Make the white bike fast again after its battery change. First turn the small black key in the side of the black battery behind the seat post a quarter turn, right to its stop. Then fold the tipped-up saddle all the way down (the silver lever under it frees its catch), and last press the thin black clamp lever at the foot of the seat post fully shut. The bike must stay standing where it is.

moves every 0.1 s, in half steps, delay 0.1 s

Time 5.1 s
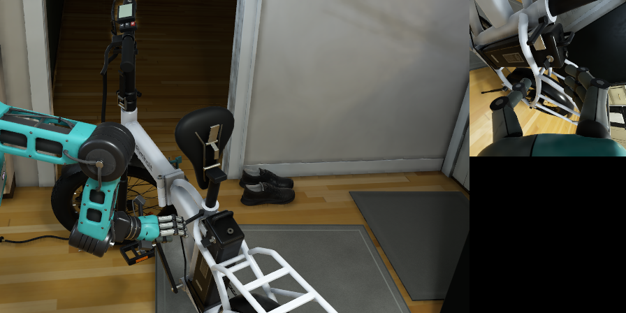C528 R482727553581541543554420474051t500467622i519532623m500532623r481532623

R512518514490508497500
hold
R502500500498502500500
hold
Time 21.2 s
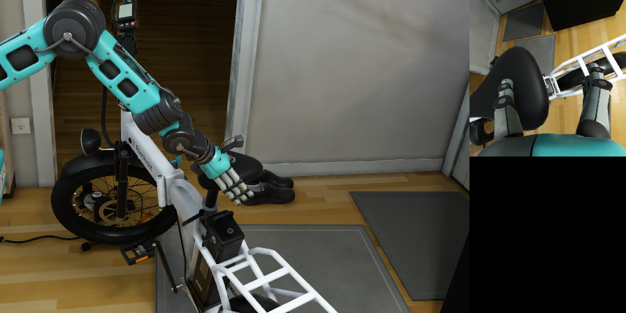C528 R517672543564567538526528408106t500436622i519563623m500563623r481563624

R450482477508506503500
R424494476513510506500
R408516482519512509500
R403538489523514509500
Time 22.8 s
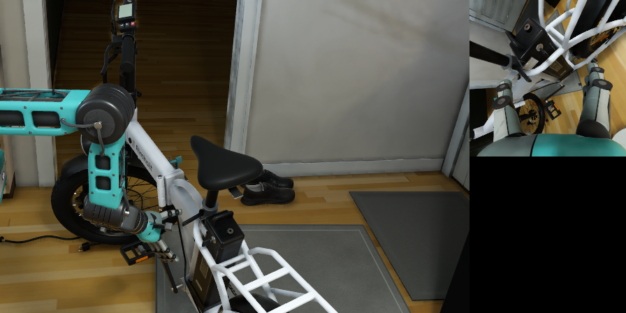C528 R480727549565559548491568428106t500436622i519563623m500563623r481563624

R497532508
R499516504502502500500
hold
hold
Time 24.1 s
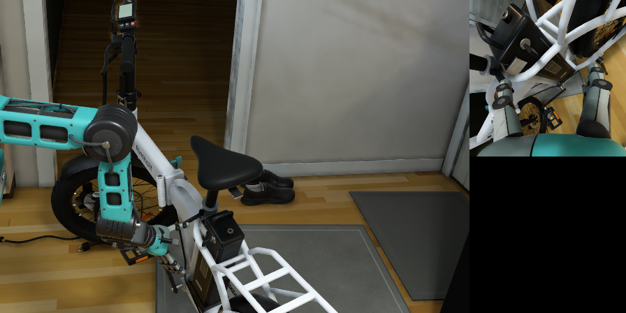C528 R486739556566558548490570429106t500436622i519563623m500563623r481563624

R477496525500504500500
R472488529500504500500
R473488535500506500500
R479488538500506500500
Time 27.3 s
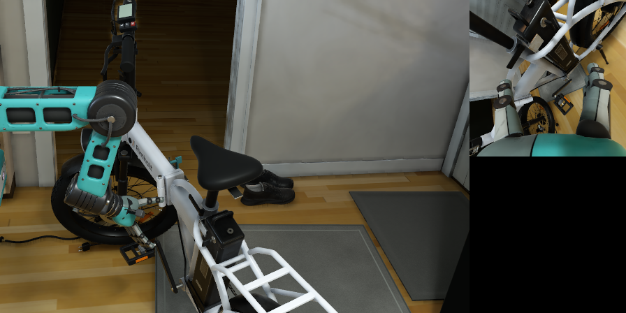C528 R465723560571558539481570432106t500436622i519563623m500563623r481563624

hold
hold
hold
hold
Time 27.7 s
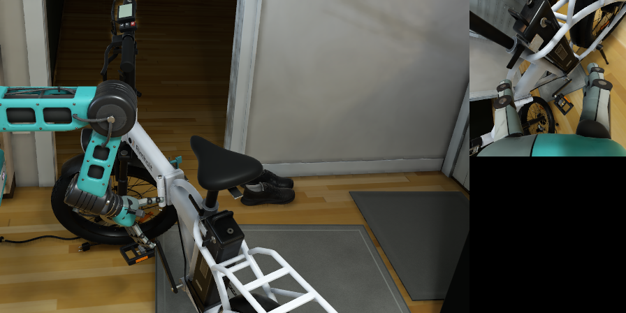C528 R465723560571558539481570432106t500436622i519563623m500563623r481563624

hold
hold
hold
hold
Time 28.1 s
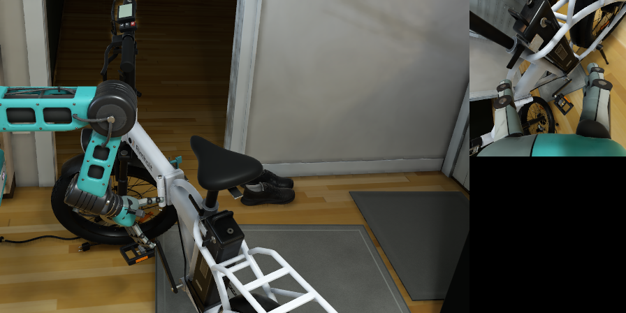C528 R465723560571558539481570432106t500436622i519563623m500563623r481563624

done
